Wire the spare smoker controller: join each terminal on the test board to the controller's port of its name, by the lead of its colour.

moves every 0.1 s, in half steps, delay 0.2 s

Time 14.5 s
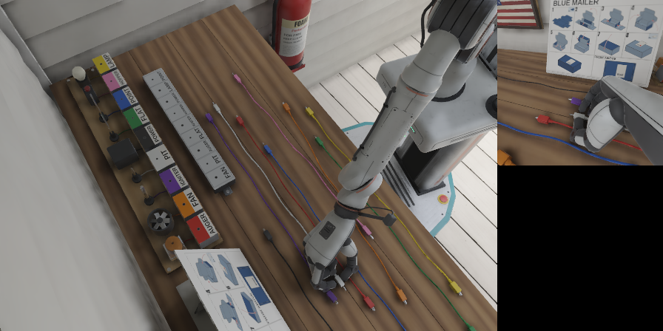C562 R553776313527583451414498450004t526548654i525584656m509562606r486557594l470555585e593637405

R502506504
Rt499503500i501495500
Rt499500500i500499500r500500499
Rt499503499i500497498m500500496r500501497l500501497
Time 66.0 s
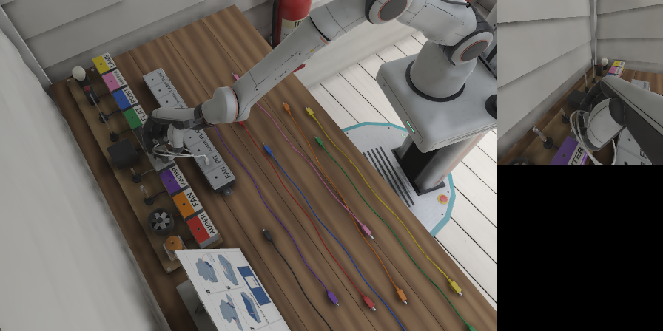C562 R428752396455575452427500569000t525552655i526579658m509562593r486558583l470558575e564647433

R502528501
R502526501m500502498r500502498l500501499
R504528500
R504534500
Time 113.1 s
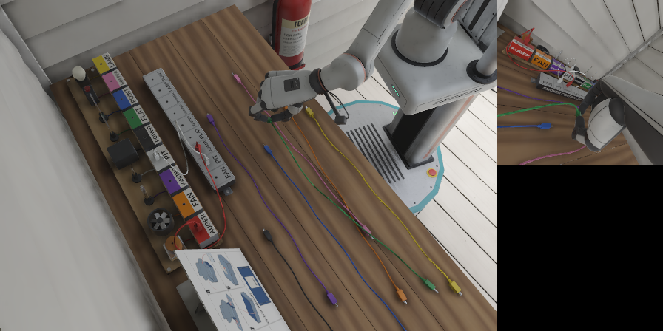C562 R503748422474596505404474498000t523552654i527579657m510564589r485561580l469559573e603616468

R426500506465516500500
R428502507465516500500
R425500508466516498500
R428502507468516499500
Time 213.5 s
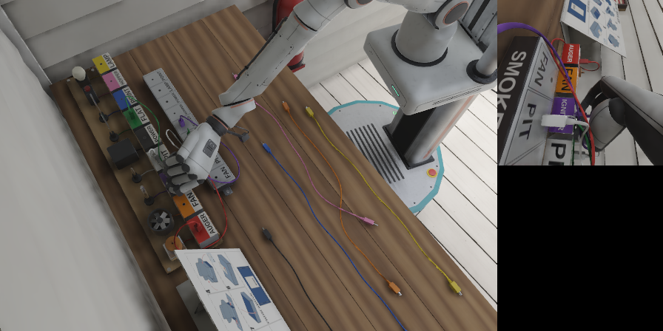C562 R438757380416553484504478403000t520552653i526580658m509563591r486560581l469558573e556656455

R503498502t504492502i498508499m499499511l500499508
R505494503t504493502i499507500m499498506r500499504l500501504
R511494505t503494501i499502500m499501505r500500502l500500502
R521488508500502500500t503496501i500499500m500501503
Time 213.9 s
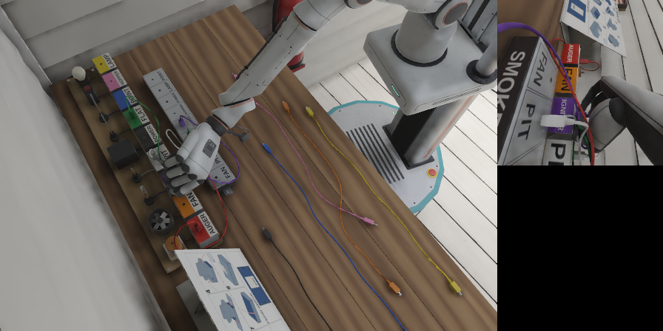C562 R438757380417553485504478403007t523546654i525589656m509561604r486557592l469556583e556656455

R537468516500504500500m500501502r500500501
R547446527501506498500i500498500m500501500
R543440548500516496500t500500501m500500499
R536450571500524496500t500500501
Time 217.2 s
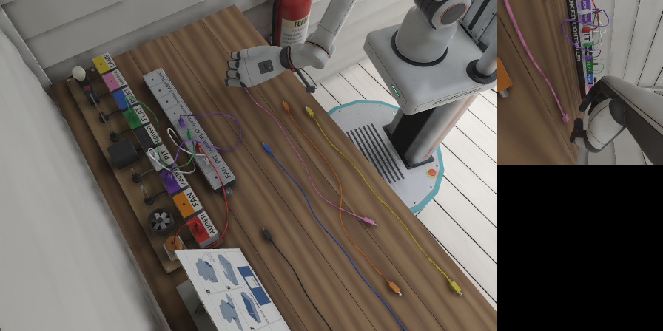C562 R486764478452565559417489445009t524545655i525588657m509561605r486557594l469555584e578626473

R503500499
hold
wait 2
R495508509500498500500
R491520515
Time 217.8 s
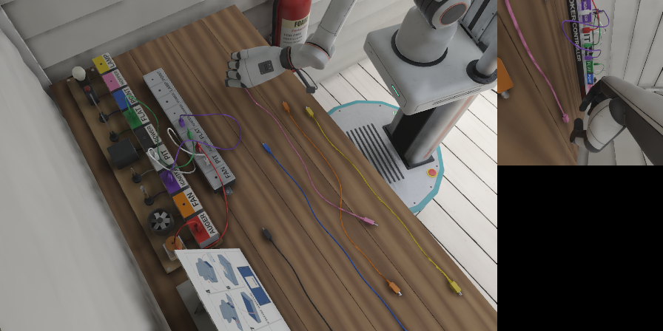C562 R486764478452565559417489445009t524545655i525588657m509561605r486557594l469555584e578626473

R490532520500498500500
R491536518502496501500
R493532515
R498524508500498500500
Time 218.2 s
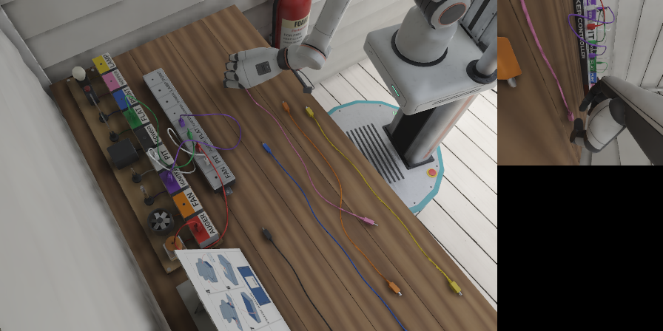C562 R483771482451565558418490443009t524545655i525588657m509561605r486557594l469555584e571631474

R501516503
R502508501
R502504501
hold
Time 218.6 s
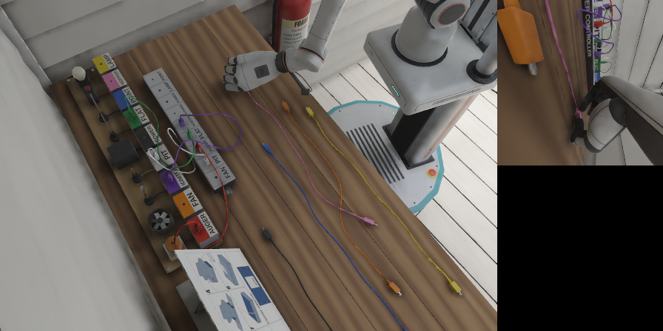C562 R483774482451565558419490443008t522545654i525588657m509561605r486557594l469555584e568633474

Rt503500501
hold
Rt503501501i500497500
Rt502504501i500495500
Ri501495500
Ri501495500
Rt502503501i500495500
Ri500495500
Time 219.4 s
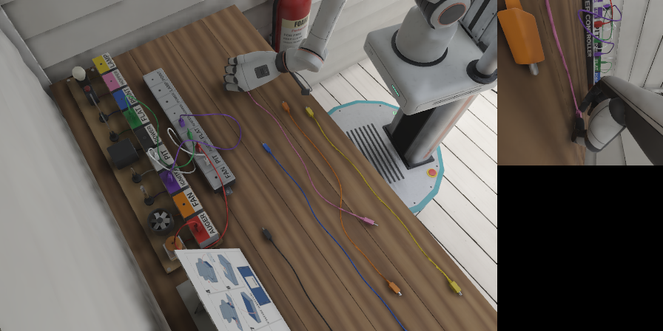C562 R483774482451565558419490443003t522548654i525584657m509561605r486557594l469555584e568633474

Rt502503500i501494499
Rt502499500i500497499
Rt502501499i501497498m500501499r500500499l501500499
Rt502503499i501496498m500500496r500500496l501501496
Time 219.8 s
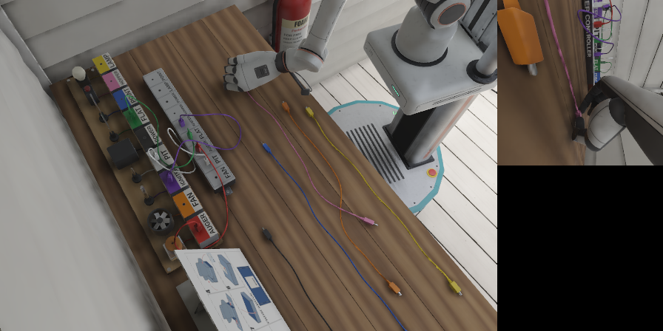C562 R482774482450565558419489443000t523550655i526581657m509561605r486557594l469555584e568633474

Rt502503499m500500495
R503498502t502503499m500500495r500500496l501501496
R503490502t502503499m500500495r500500496l501501497
R503476502m500500496r500500496l500501497
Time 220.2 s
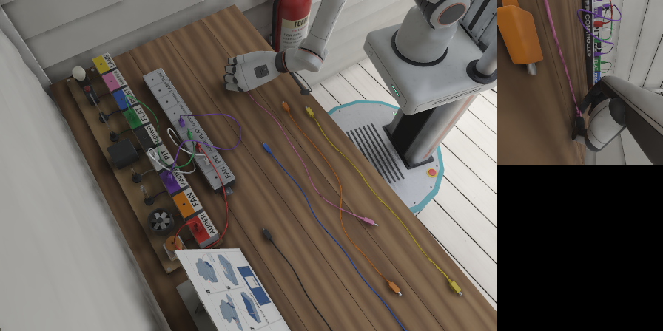C562 R482774482451565558419489443000t523550654i526580657m509562600r486557590l470556580e568633474

R502466501t500502499m500500496r500501496l500501497
R502472501i500498499m500501497
R502482501m500501499r500502499
Rm500500501l500499501
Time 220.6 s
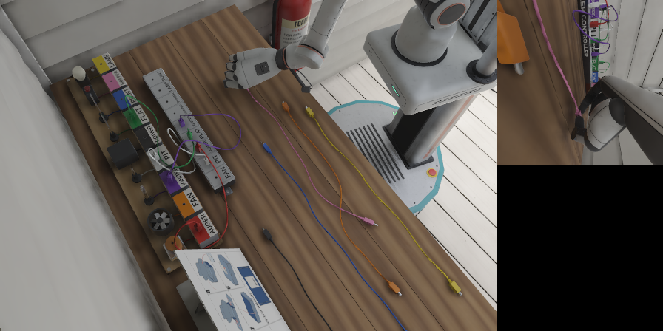C562 R483769483451565558419490443000t524550654i526580657m509562595r486558585l470558576e573629475

hold
hold
hold
R500488500497500501500t501505499i501495498m500500501r500500501l501500501
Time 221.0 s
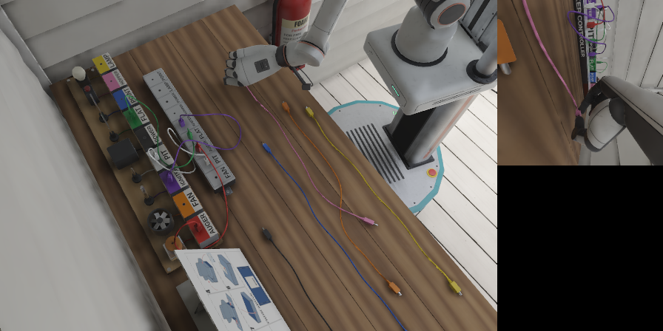C562 R483768483451565558419490443000t524550654i526580657m509562596r486559585l469557577e574629475

R498474499494500501500t501509497i501491496m500501500r499500500l501501500
R493458496485502502500t501512495i502489494m500501497r499501497l500501498
R488448493473502502500i502489494m500500496l500501497
R482444491466502502500t502512495i502488494m500500496r500501496l500501497
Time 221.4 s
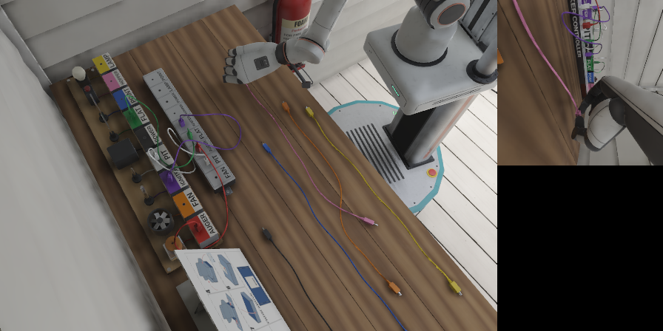C562 R481762481450569553418484444000t523551654i526579657m509563594r486559584l469558576e578626477

R477444488464500501500t502513494i502487493m500501497r500501497l500501497
R471452482463498499500t503516493i503485492m500501497
R464462478463498499500t502513494i502487493m500501498r500501498
R456472476464496497500t503516493i503485492
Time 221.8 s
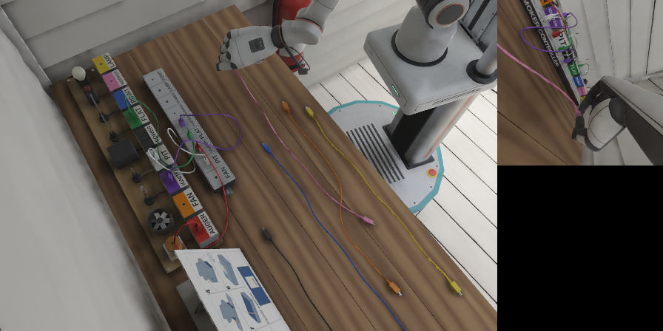C562 R476752478450579535419471450000t523551654i526579657m509563590r486560580l469559573e587620482

R456480473464494494500t503515493m500501499l501501499
R454484472464494490500t503516492
R454490472465494488500t503518491i504482490
R456492473468494487500t503521489i504480488
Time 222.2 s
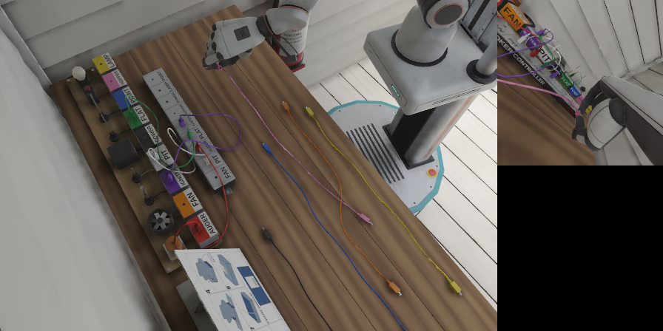C562 R467748470454588511418463456000t523551654i526579657m509564589r486561579l469560572e584621485

R459496475471496487500t504523488i505478486
R461496476472496485500t505526486i506476484
R464498478474494484500i505476484
R466500479475496483500
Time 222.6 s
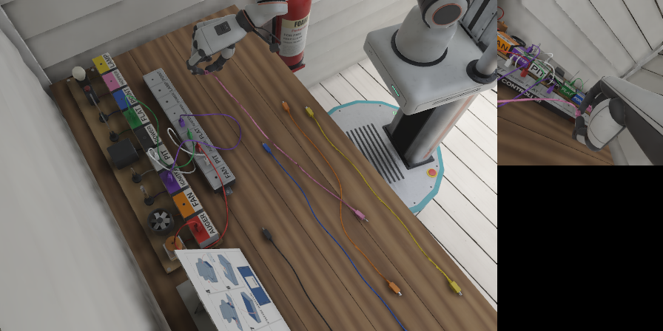C562 R457747464464593490415463462000t523552654i526579657m509565588r486561579l469560572e577625487

R467500477475496483500
R467500477477496481500
R469500478478498479500
R467500477478498479500
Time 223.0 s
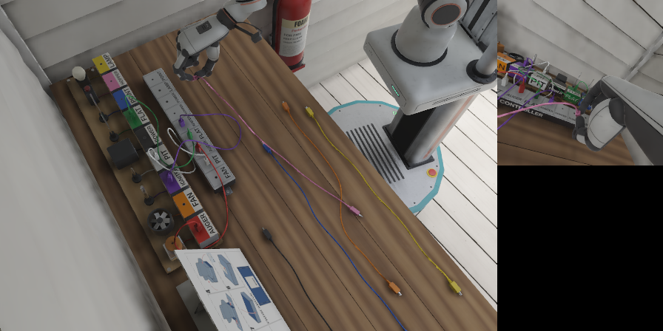C562 R450748458478594472412469465000t523552654i526579657m509565588r486561579l469560572e569631489

R467500477478498479500
R464502478478500475500
R464502478476500474500
R465504476476500474500
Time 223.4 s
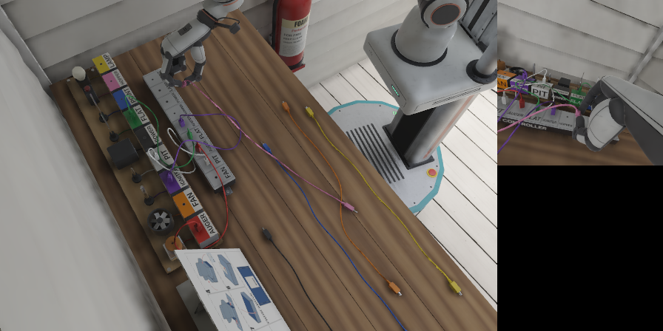C562 R443749452496590457407480468000t523552654i526579657m509565588r486561579l469560572e560641491

R469510478479502473500
R471522482479504473500
R480532487480504476500
R488536493486504484500
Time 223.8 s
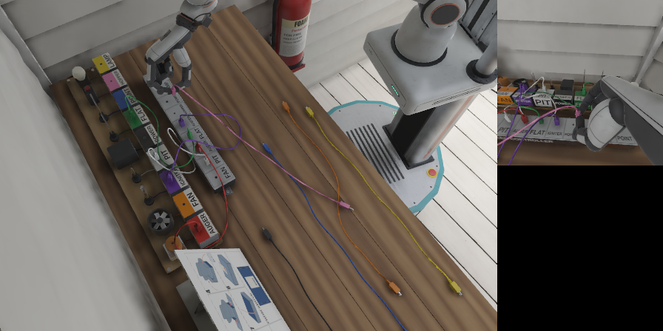C562 R436752446516580442405498470000t523552654i526579657m509565588r486561579l469560572e549655492

R496532495493502493500
R499522497t504523487i504478485
R501512498t504522488i504478486
R503502499t503518491i503482489m500500499r499501498l500500499
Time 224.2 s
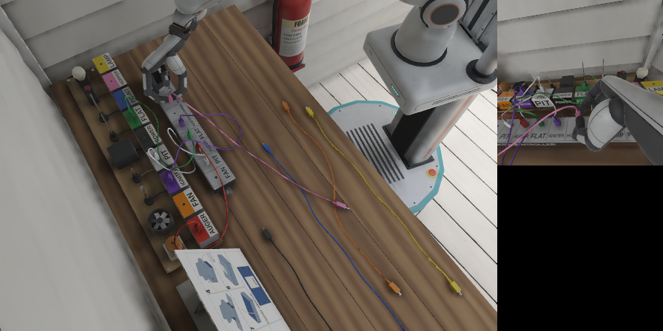C562 R435759445520576438404502471000t523552654i527579657m509565588r486561579l469560572e544665493

Rt503514494i502486492m500501498l500501498
Rt503511495i501488494m500500499l500500499
Ri500488493r500501500
Rm500499501r500500501l501499501
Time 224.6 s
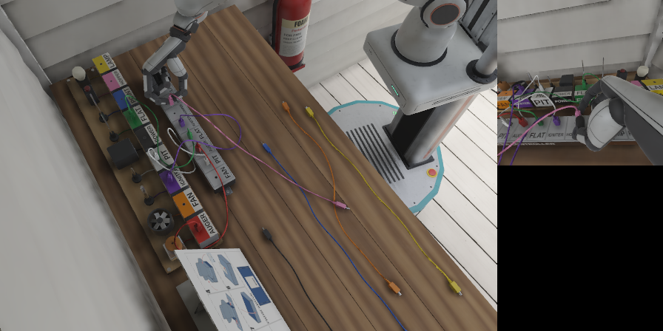C562 R435759445520576438404501471000t523552654i528579657m509565587r485561578l468560571e544665493

R504504493
R507510488
R507516485
R507518488
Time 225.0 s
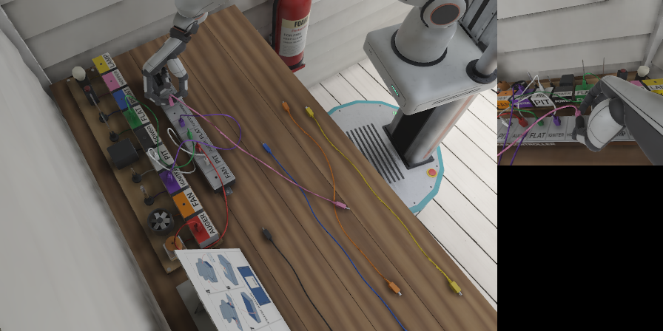C562 R436761444520576438404501471000t523551654i526579657m509564588r486561579l468560571e544665492

R505520491
R504516498
R503514499t502514494i503488493m500500501l501500501
R504514498t502516493i503485492
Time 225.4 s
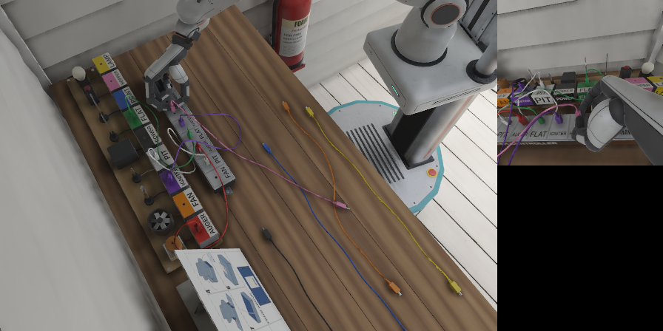C562 R436763443519576438404501471000t524551654i526579656m509564588r486561579l468560571e544667491

Rt502519491i503483491
Rt502522489i503481489
Rt503524488i503479487
Rt503526486i501477485
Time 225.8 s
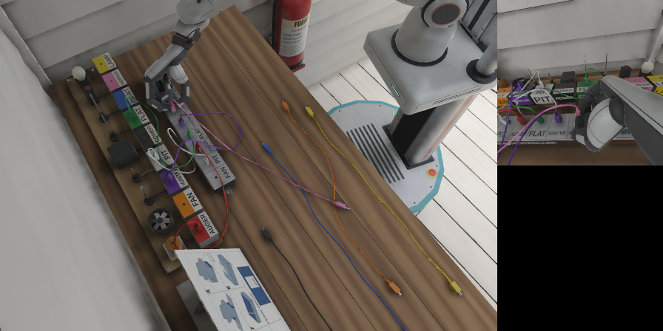C562 R436765442520576438404501471000t524551654i529578657m509564589r485561579l469560572e543668491

hold
R503504502
R502508501500502500500
R502512501
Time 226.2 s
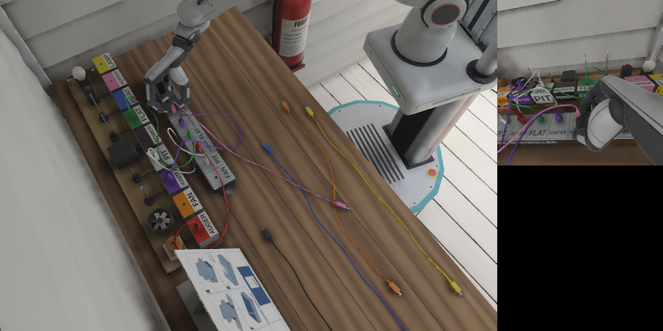C562 R436765442520576438404501471000t523551654i527578657m509564589r485561579l469560572e543667491

hold
hold
R503506499t504523488i504480487
R503504499t502510496i502491495
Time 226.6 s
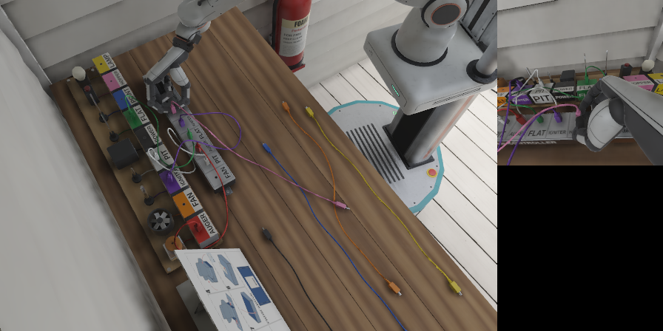C562 R436766442519576437404501472000t523551654i527578657m509564589r485561579l469560572e543668491

R502502501t500499500i501500500l500500501
R503498499i500501500l500500501
R505488496t499498500i499502500l501500500
R506478494499498502500t500498500i499502500l501500500
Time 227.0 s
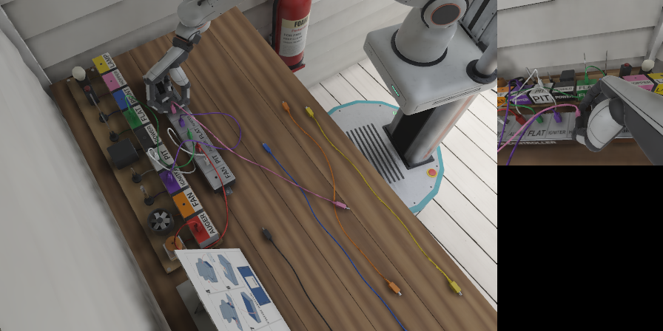C562 R436766442519576438404501472001t523550655i527579657m509564589r485561579l468560573e544667491

R507472493t500496500i499505500m500500501r500500501
R508474495t501494500i499508499m500499507r500499502l500500504
R505484496499500502500t501497500i499506499m500499508r500497509l501497507
Rt501500500m500500508r500498505l501497509
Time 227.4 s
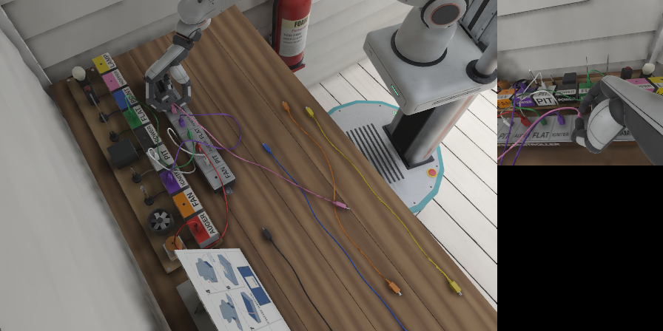C562 R437761441519576437404501471008t523545655i526585657m509564591r486561580l468560573e545664490

R503498499t501502500m500500508r500498509l501498505
Ri500499500m500500503r500499507l501500502
Rm499500503r500499506l501500502
Rm499500503
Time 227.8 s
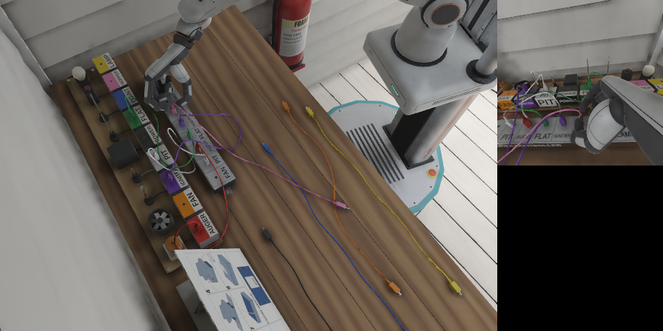C562 R437760440519575437404500471009t524546654i525588656m509563601r486558591l469557581e545663490

Rt500504500i500495500m500499505r500500501l501499503
hold
Rt500504500i501495500
Rt500503500i501495500
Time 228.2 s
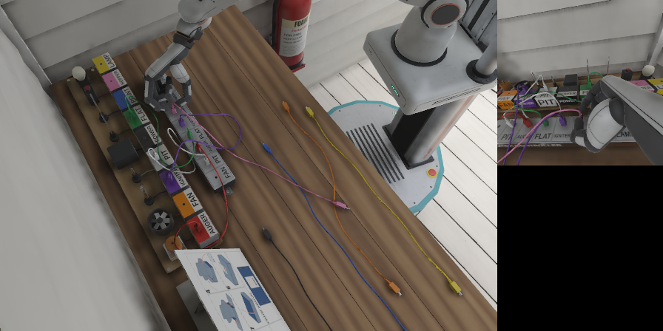C562 R437760440519575437404500471002t524549655i525584657m509562605r486557594l470556584e545663490

Rt500503500i501495500
Rt500503500i500495500
Rt500504500i500495500
Rt501503498i501496497
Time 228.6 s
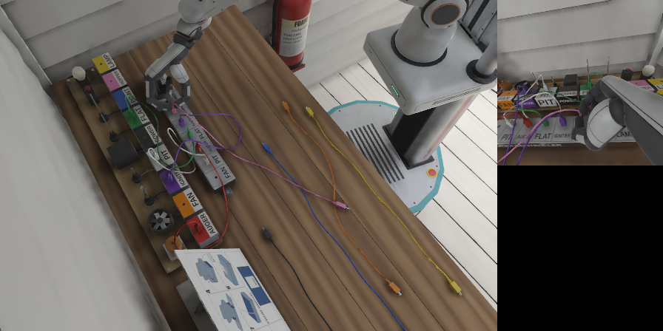C562 R437760440519575437404500471000t524552655i526579657m509562605r486557594l470556585e545663490

Rt502513492i503487491m500500496r500500497l500500497
Rt503522487i505478485m500499495r500500496l501500496
Rt504526485i505476484r500500496l501501496
Rt504527485i505475484m500500495r500500496l501501496
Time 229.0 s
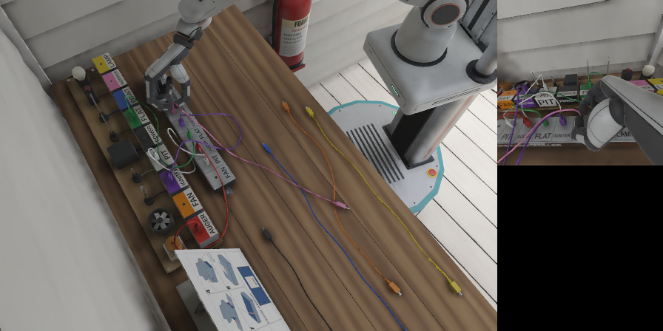C562 R437760440519575437404500471000t524551655i526579657m509561601r486557590l470556581e545663490

Rm500500495r500500496
Rt504527484r500501496l501501497
Rm500500496r500501496l500501497
R502502501m500500496r500501496l500501497
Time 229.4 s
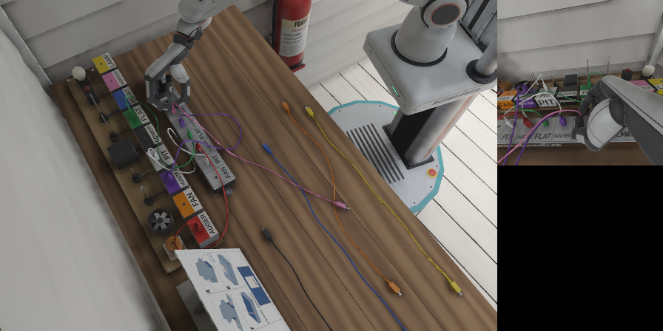C562 R437760440519575437404500471000t524551655i526578657m509561596r486558586l470557577e545663490

R502508501
R503512499m500501496r499501497l500501497
R503518499
R503524499m500502498r500502498l500501498
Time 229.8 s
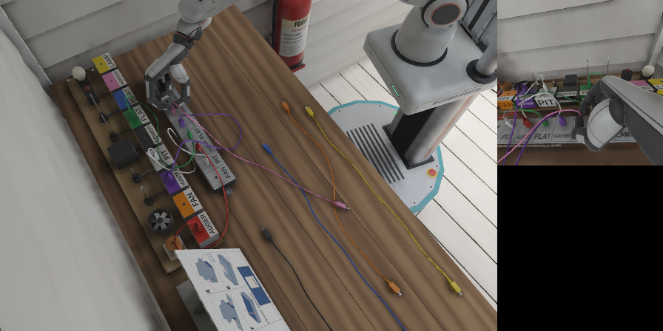C562 R437761440518575437404499472000t525551655i526578657m509562591r486559582l469559574e545664490

R504526500
R506522499m500501499r500502498
R506528499
R506534499
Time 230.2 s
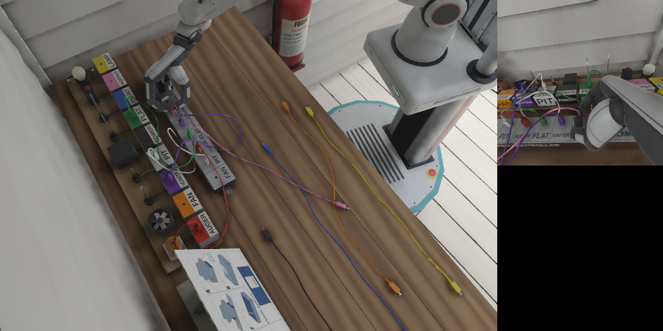C562 R437762441518575437404499471000t527551655i526578657m509564589r486561580l469559572e544665491

R506538499
R506536499
hold
hold
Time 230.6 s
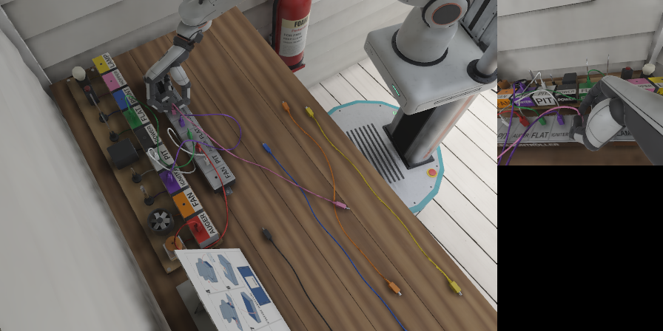C562 R436763441518576437404499471000t530551655i526577656m509564589r486561579l469559572e544666491

R507526497t499521490i504482489
R507518497t499507497i501493497
R507510497t500499500i500501500
R507502497t500498500
R507498497t500498500i500502500
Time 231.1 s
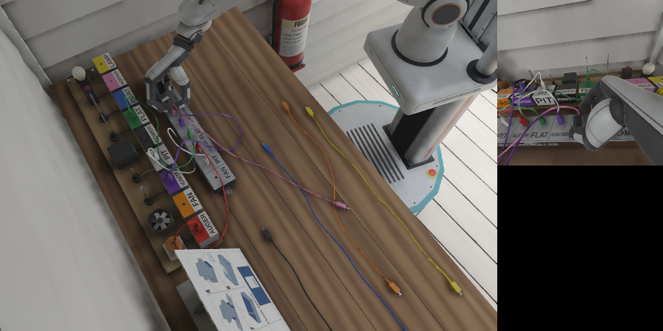C562 R437764441518576437404500472000t531550654i526578656m509564589r486561579l469559572e544666491

R504494500t500497500i500502500
R501490510t499494500i499507500m500499503r500499502l500499502
R499480521t496493500i498513500m500499508r500496504
R503454525502496501500t496496500i499510500m500497510r500497508l501497507
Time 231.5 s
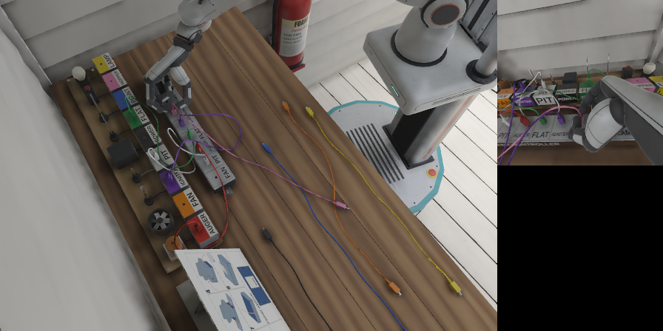C562 R437763441519575437404500471005t530546654i526582656m509563590r486560580l469559572e544665491

R515430518502490504500t496499500i499504500m499499510r500499506l501498505
R540426492504482505500m499500508r500500504l502497505
R564440462506474506500r500500503l501498504
R578458442506470509500m500501503r500500503
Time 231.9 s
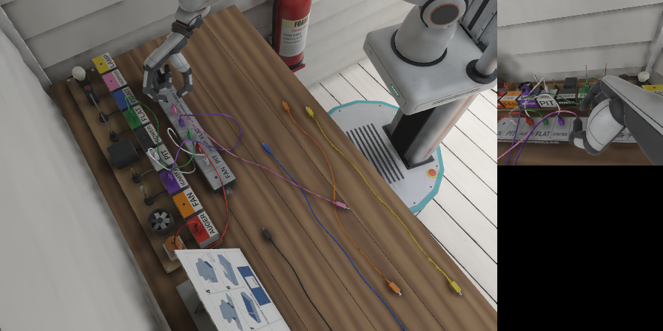C562 R441751444521577440406498465012t525543654i525591656m509561602r486558587l469556579e548657492

R587476438506470509500t499500500r500500503l500500503
R591486436505470508500i500499500r500500503
R591492436506468506500m500500501r500500503l500501502
R590494438506468506500
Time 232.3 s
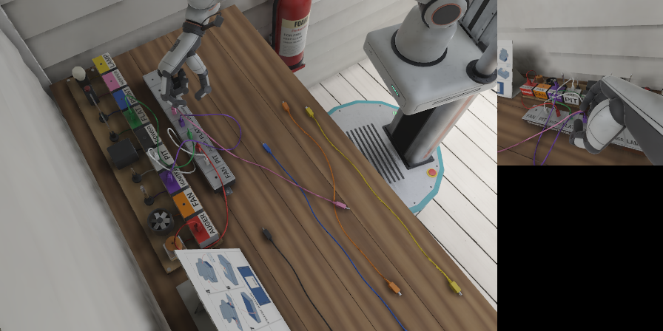C562 R459745432527582449416494446013t524543654i524591656m509562605r486557591l470554583e556645487

R590496438505470508500
R593496437505470508500
R590496438506470506500
R591496436507470507500
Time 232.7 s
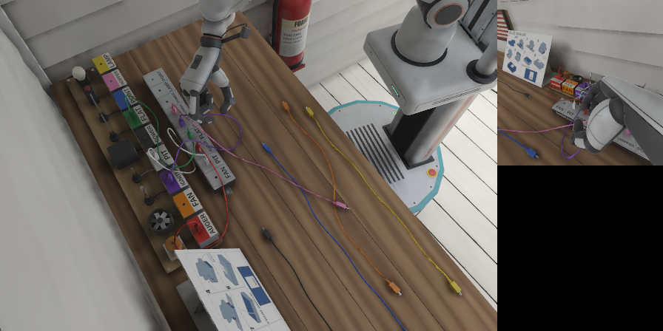C562 R478744418532586460431492428012t524543654i525591656m509562605r486557593l470555584e563637480

R591496436507470507500
R591494436505470508500
R592494439505470508500
R592494439506470506500
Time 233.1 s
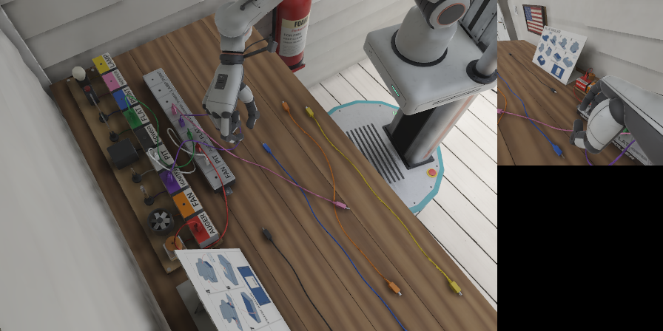C562 R500743403534590474452493413012t524543654i525591656m509562605r486557593l470555584e571631474

R590496438506470506500
R590496438505470508500
R592494439505470508500
R592494439505472508500
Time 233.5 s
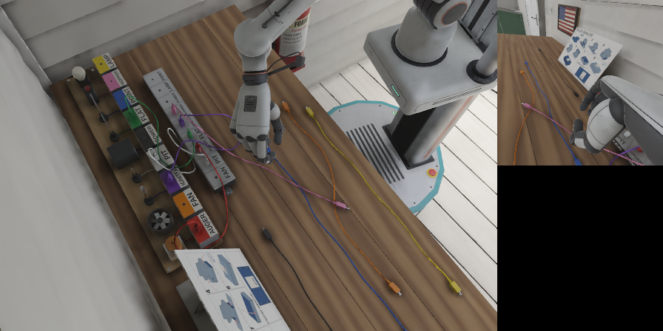C562 R517743391533593485470495405012t524543654i525591656m509562605r486557593l470555584e578627467

R585494442505474508500
R578494449504476505500
R568494455502480504500
R551496466501486503500
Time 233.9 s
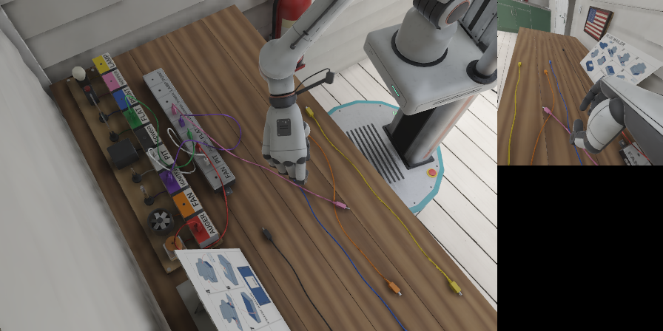C562 R537742378529596497492499400012t524543654i525591656m509562605r486557593l470555584e586624461

R539496475500492500500
R524498487
R515498495
hold
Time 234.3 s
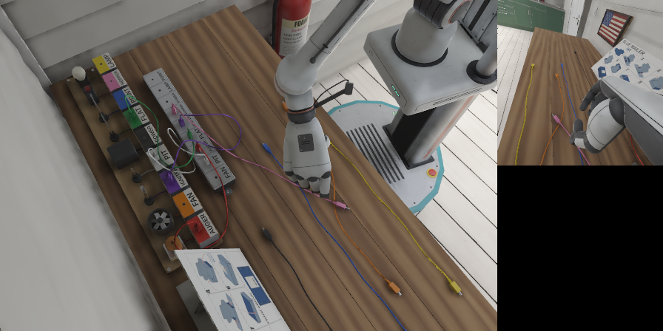C562 R544742372529596499498500400012t524543654i525591656m509562605r486557593l470555584e589624458

hold
hold
R501498503
hold
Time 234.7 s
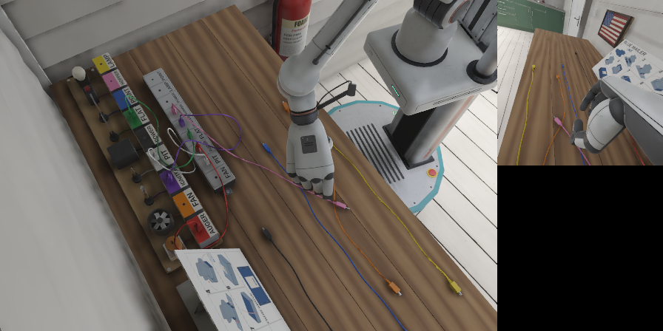C562 R545742372529596499498499400012t524543654i525591656m509562605r486557593l470555584e589624458

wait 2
B503497500
B510488500
B520475500
R496498507 B527466500
